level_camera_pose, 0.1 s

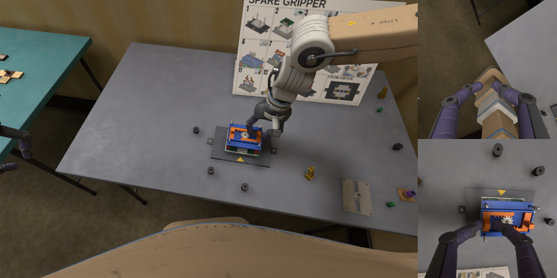R 159 526 321, -8 100 0, -98 -8 16, 16, tips 0 -17 146, 0 16 147. L -422 406 180, 0 100 -1, 63 0 78, 16, tips 0 17 146, 0 -16 146. Base. Head -5 60. Camera 622, 0 87 50, 100 0 0
R540631330492600500402492516016t500500500i500500500 L394601295500600499563500578016t500500500i500500500 B500500500 E500500

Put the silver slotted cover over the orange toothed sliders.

R540630330492600500402492516017 Lt500499500
